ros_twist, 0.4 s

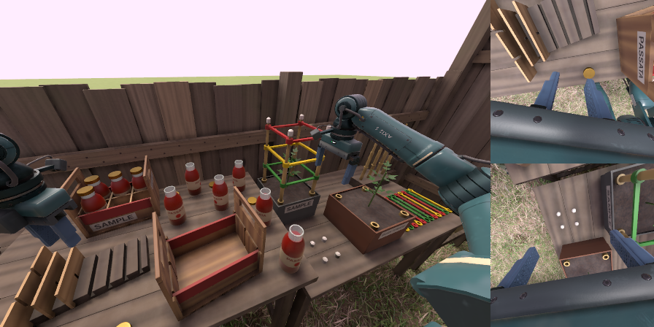R 460 -459 264, -1 0 -100, 100 0 -1, 110. L 445 261 255, 0 -1 -100, -38 -92 1, 39. Base. Camera 114 -30 563, 82 -29 -50, -33 -94 0

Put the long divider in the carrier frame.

right_twist: {linear: {x: 0.000, y: 0.000, z: 0.000}, angular: {x: 0.00, y: 0.00, z: 0.00}}
right_gripper: {position: 0.110}
left_twist: {linear: {x: 0.067, y: 0.228, z: -0.002}, angular: {x: 0.00, y: -0.01, z: 0.78}}
left_gripper: {position: 0.045}
cmd_vel: {linear: {x: 0.000, y: 0.000}, angular: {z: 0.000}}
